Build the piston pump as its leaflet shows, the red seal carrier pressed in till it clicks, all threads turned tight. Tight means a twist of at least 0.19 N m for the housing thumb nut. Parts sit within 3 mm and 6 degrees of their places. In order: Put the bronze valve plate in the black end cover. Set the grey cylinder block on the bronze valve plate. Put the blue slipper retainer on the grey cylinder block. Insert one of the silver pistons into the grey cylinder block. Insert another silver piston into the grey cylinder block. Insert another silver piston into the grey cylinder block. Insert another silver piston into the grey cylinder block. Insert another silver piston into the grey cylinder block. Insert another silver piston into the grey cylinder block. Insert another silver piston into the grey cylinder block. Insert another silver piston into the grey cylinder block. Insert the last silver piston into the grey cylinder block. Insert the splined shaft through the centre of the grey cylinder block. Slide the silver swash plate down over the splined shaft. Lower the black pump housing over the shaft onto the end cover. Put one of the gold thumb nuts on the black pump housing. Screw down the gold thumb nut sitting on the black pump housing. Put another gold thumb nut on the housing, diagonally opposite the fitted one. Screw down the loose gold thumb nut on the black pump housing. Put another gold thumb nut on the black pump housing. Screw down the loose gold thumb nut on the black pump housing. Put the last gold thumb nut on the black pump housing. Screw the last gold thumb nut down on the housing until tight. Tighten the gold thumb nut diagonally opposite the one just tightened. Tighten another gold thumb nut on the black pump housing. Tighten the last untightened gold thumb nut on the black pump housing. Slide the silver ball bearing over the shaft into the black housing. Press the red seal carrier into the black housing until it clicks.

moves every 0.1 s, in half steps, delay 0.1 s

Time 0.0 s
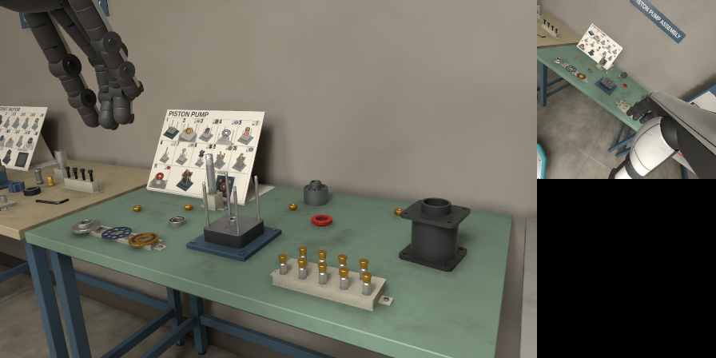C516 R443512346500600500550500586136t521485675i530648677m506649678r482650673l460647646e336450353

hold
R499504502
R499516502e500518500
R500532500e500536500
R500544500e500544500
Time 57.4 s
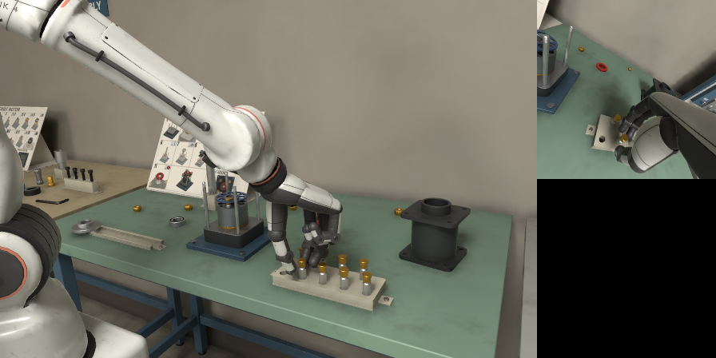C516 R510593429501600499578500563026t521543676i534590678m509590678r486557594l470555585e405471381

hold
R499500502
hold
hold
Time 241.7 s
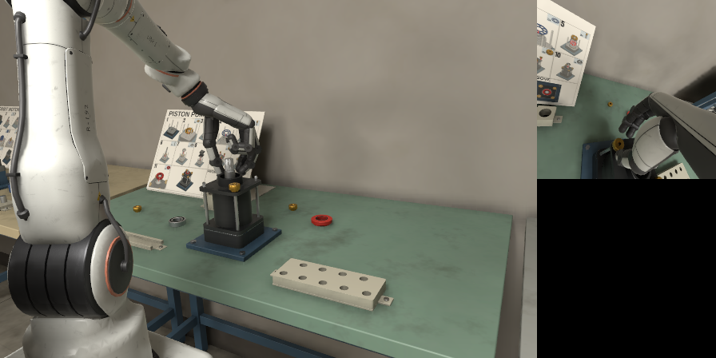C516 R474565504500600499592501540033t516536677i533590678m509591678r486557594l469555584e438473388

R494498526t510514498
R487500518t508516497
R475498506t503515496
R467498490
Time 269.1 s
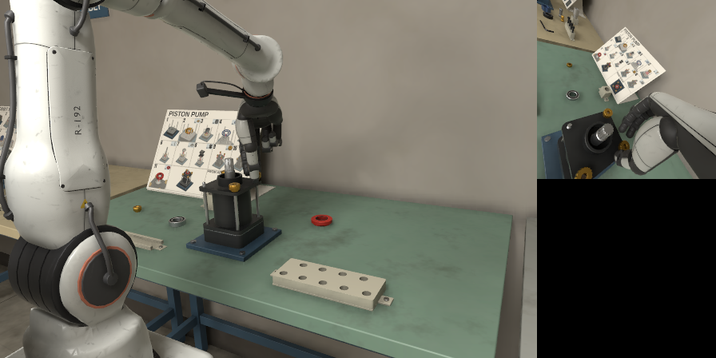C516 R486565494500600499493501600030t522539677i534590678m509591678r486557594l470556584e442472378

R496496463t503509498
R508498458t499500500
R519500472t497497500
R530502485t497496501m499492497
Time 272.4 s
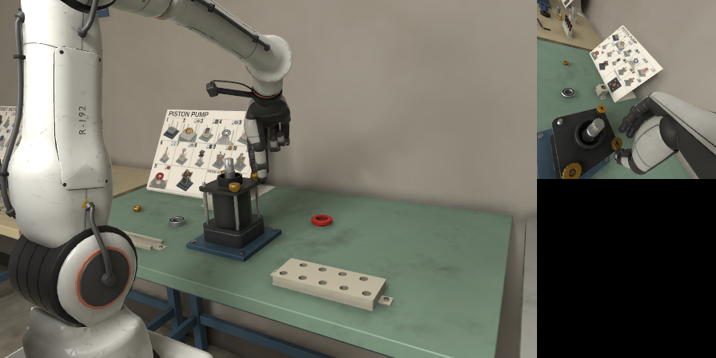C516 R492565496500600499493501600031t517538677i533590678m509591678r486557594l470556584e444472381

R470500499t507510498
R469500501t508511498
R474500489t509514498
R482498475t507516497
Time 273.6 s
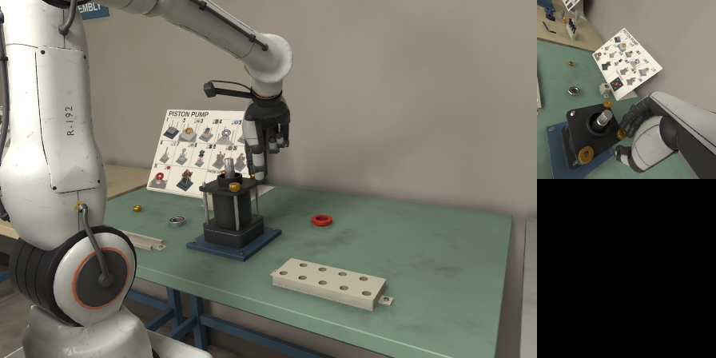C516 R493565490500600499493500600028t522542676i535597679m509587677r486557594l470556584e443472378

R497502533i498490498m500502500
R483500529m500505501
R477500515i500501500
R474498501i501503501m500503501
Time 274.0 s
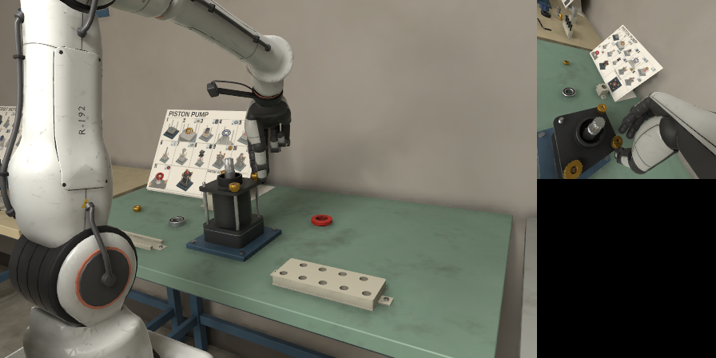C516 R492566496500600498493502600029t518538677i533588677m509590677r486557594l470556584e444472381

R470500499t504505500
R470500499t506508500
R475500488t508511499
R483498474t507513498
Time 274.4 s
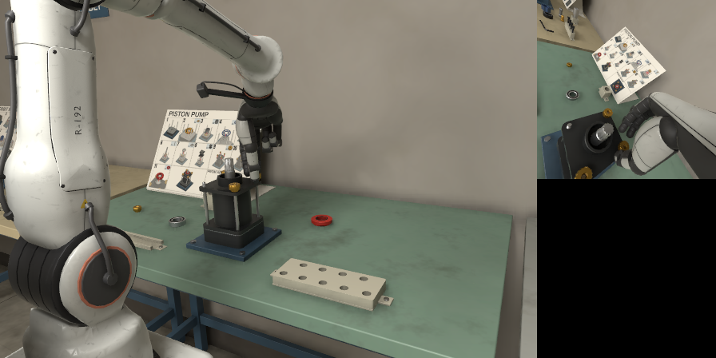C516 R486566494500600499493501600030t521539678i534591678m509591678r486557594l470556584e442472378

R496498463t504509498
R507498460t499500500
R519500472t497496500
R530502485m500492498
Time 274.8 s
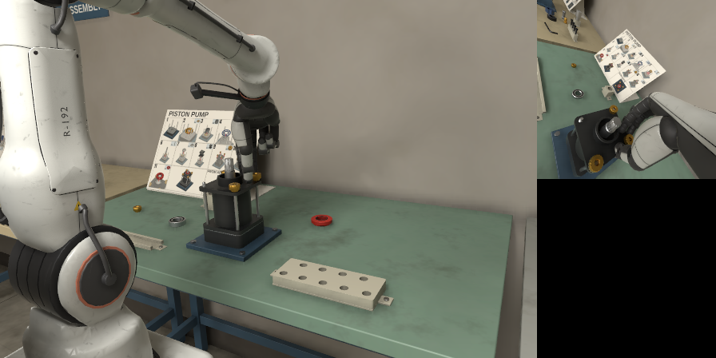C516 R487565488500600500493500600030t523545676i534591678m510602680r486557594l470556584e439471374

R538504495t498497500m499486497
R539504500m499484496
R530504516i498494499m499485496
R518504529i497489498m500494498
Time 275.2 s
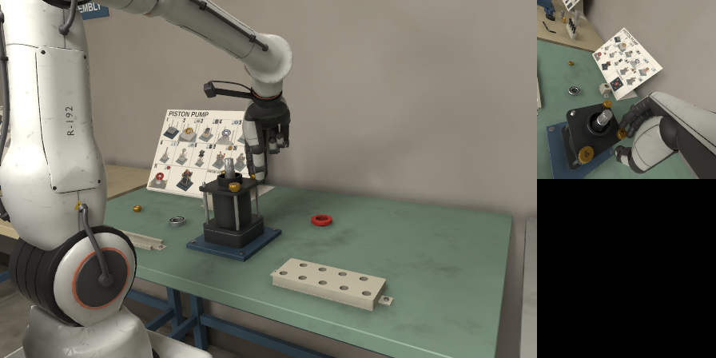C516 R493565490500600499493501600028t521542676i535598679m509586677r486557594l470556584e442472378

R499502534i497489498m500503501
R484500530i499495499m500506502
R475498515i500501500
R472498500
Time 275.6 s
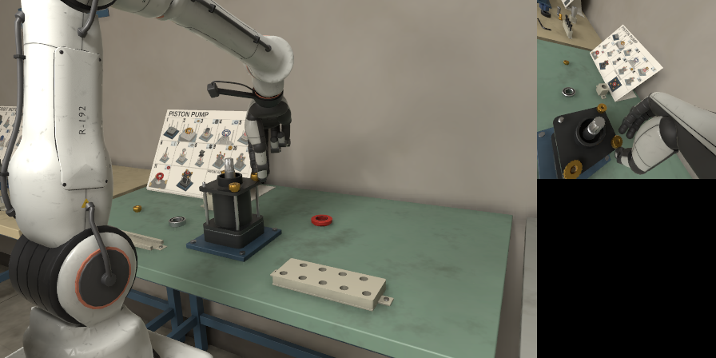C516 R492566496500600498493502600030t517538677i533588678m508590678r486557594l470556584e444472381

R472500497t505505500
R472498500t507508500
R477500489t508511499i500501500
R480500474t508513498
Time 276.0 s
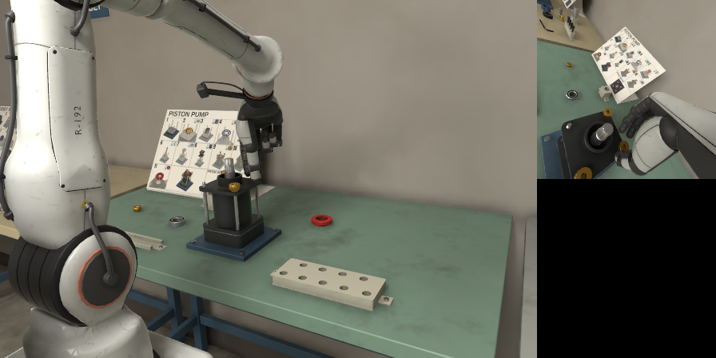C516 R486566494500600499493501600030t521538678i533590678m508590678r486557594l470556584e442472378

R494500464t505510498
R507498460t500502499
R522498471t497497500
R532502484t496495501m500492497
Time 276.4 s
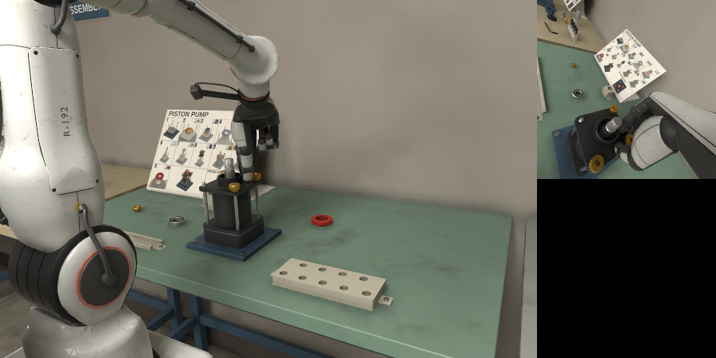C516 R487565488500600500493500600028t524546676i533591678m509602681r486557594l470556584e439471374

R539502493m500487496
R538504502m500484495
R530504516i499493499m500485495
R518504529i498489498m500494498
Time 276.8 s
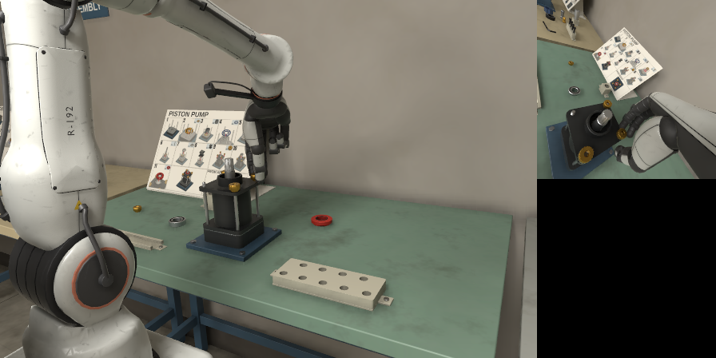C516 R493566490500600499493501600028t521542677i535597679m509586676r486557594l470556584e443472378

R499500534i498489498m500503501
R484498530i499495499m500505502
R476498514i500501500m500505502
R472498500
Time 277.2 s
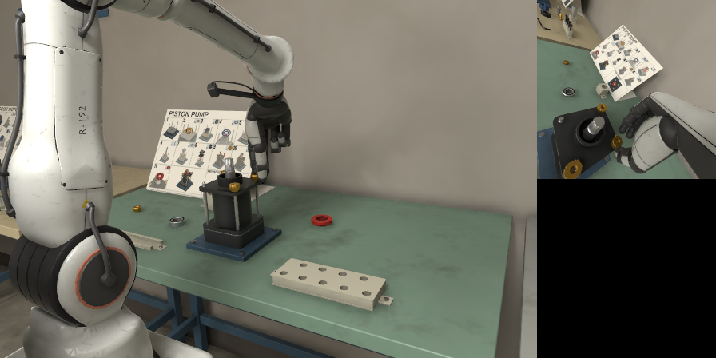C516 R492566496500600498493502600029t517538677i533588677m509590678r486557594l470556584e444472381

R470498499t505505499
R472498500t507507499i500501500
R475500488t508510498
R480500474t508513498
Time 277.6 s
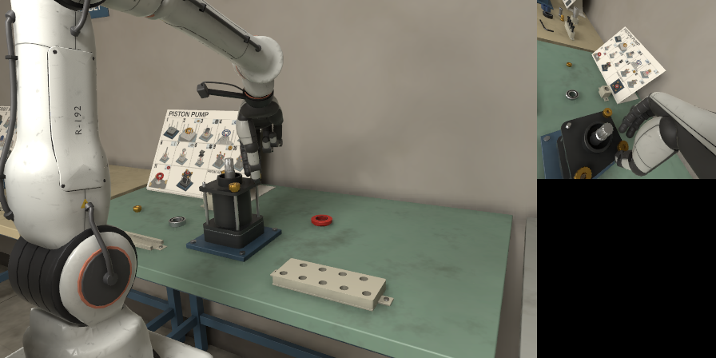C516 R486566494500600499493501600030t521539677i533590678m509591678r486557594l470556584e442472378

R495498465t505509498
R510498459t499500500
R519498472t497497501
R530502485t497496501m499492497
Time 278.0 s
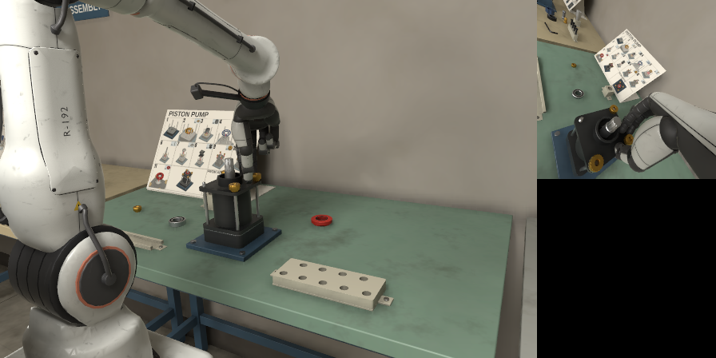C516 R487565488500600500493500600030t523545676i533590678m510601681r486557594l470556584e439471374

R538504495m498487496
R541502501m498484495
R535502516m499484495
R522504529i497491499m500490497
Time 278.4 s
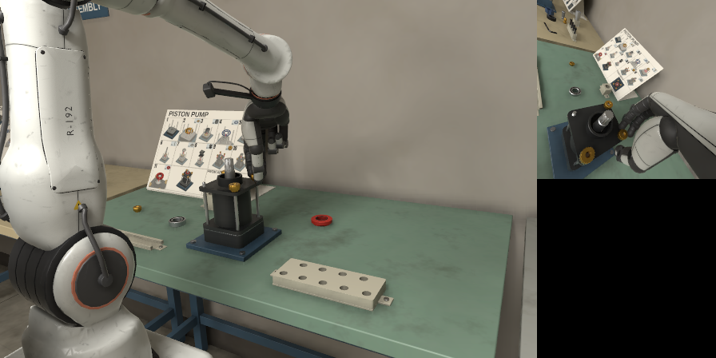C516 R493565490500600499493501600028t522543676i535597679m508587676r486557594l470556584e442472378

R501502533i498490498m500501501
R484498530i499496499m500505502
R475498515i500501500m500506502
R472498500
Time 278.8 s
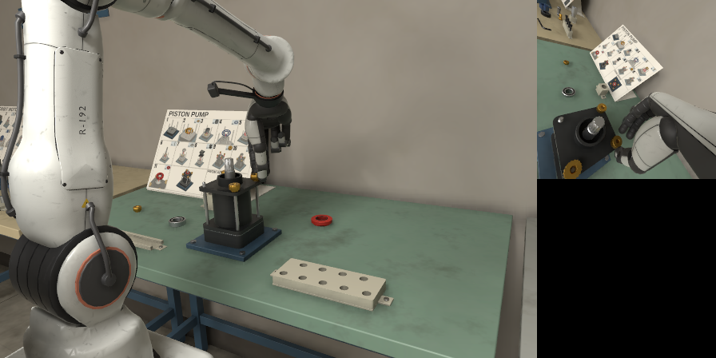C516 R492566496500600498493502600029t517538677i533588677m508589677r486557594l470556584e444472381

R472498497t504505500i501502501
R470498499t508506499
R472500488t510509499
R480498474t510512498
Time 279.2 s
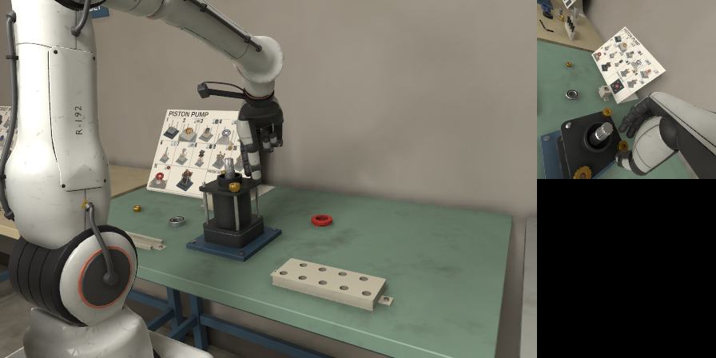C516 R486566494500600499493501600031t521538677i534590678m508590678r486557594l470556584e442472378

R495498462t506510499
R506498459t500501500
R506500474t497497501
Rt496496501m500492498
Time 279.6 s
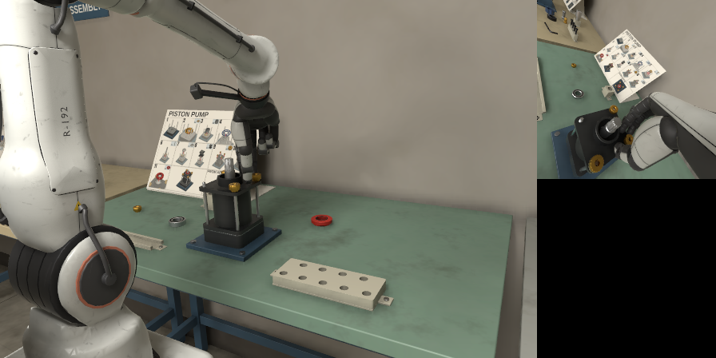C516 R486565489500600500493500600029t524545676i534590678m509600680r486557594l470556584e439471373

Rm500488497
Rm500486496
R505504491m499484496
R515504490m499482495
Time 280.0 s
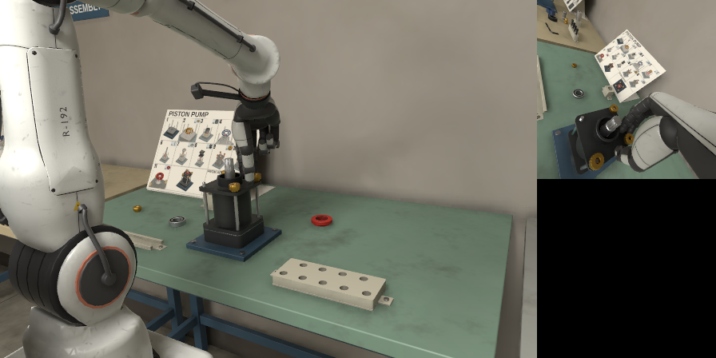C516 R486565489500600500493500600032t522542677i534590678m510600680r486557594l470556584e439471374

R528504491m499480495
R539504493m498478494
R543502498m498476492
R534502513m498477491
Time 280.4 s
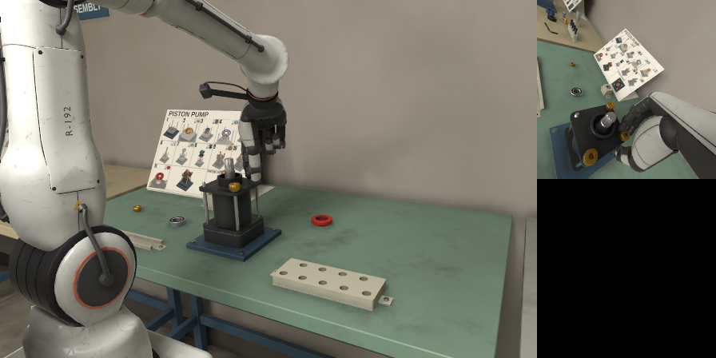C516 R491565489500600500492500600030t522542677i536598680m509589678r486557594l470556584e441472377

R520502528i497492498
R499500534i497490497m500506502
R484498530i499496498m501513505
R476498514i500501500m501513505
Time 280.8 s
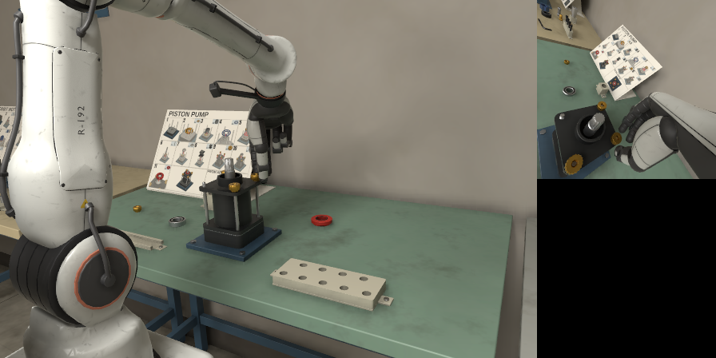C516 R493566495500600498493502600024t520540677i533588677m508583675r486557594l470556584e445472382

R472498500t501502499
R472500497t504505499
R472500500t507507499
R474498489t508510498
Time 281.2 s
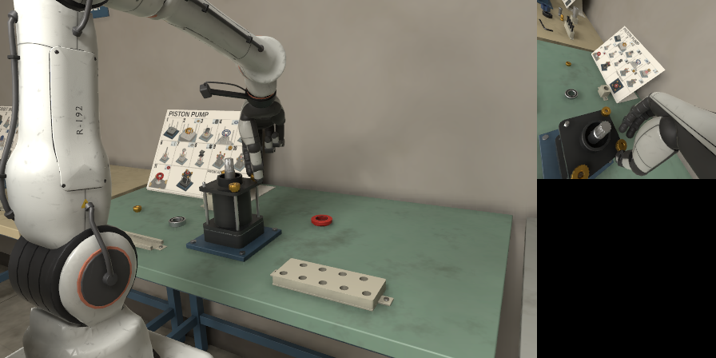C516 R488566495501600499493501600035t516534678i533591678m509590678r486557594l470556584e443472380

R480498474t509513498
R489498463t512513498
R507498460t502502500
R519498472t498497501
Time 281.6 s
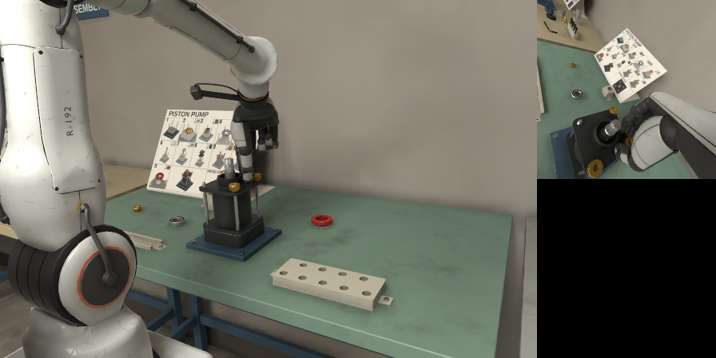C516 R486565489500600500493500600026t525547676i533591678m509597680r486557594l470556584e439471374

R531502483t496496501
R541502494m499487497
R541502501m498484495
R535502516m499483495
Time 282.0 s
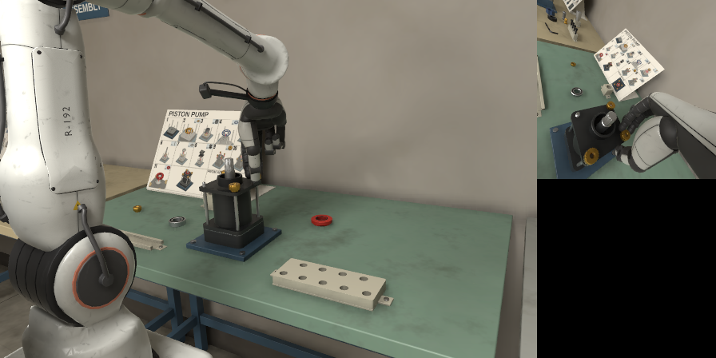C516 R491565489499600499492501600032t522543677i536598679m509593679r486557594l470556584e441472377

R519502527t500499500i497491498m499489496
R491500515i498490498m500501501
R469498498m500506502
R472496493i500500501
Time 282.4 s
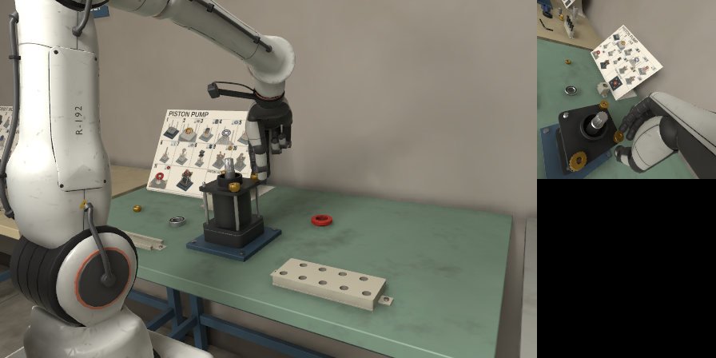C516 R491566492500600499493501600025t521542677i533589677m508587677r486557594l470556584e442472378

hold
hold
hold
hold
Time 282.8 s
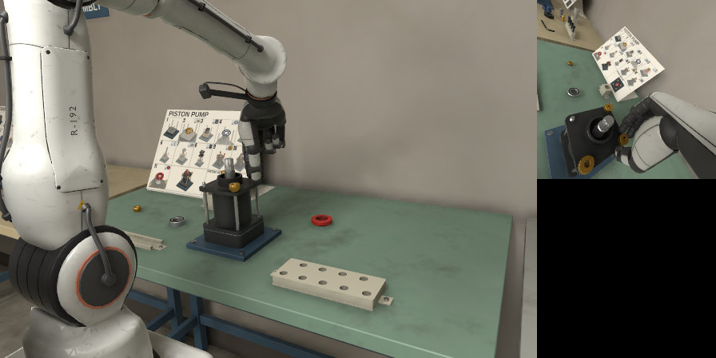C516 R489566492500600499493501600027t521542677i533590678m509590678r486557594l470556584e442472378

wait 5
Rt500497500i500504499m500504500
hold
Rt500497500
hold
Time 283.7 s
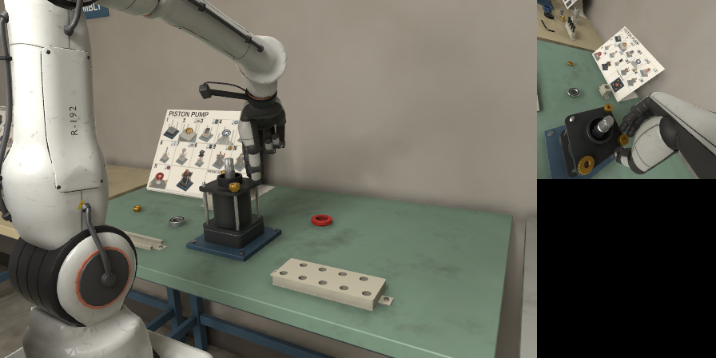C516 R489566492500600499493501600033t521539677i533594677m509594678r486557594l470556584e442472378

R498492499
R498478499
R498466503
R492462509
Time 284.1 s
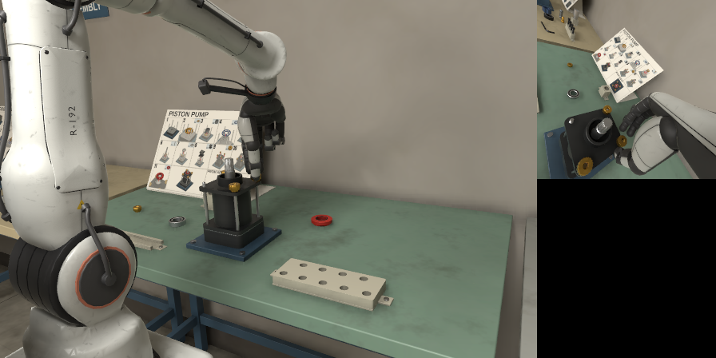C516 R489562492500600499493501600034t521539677i533594677m509594678r486557594l470556584e441472377

R481468524500498500500
R468478542500494500500
R455490560500490500500
R443502569500486500500
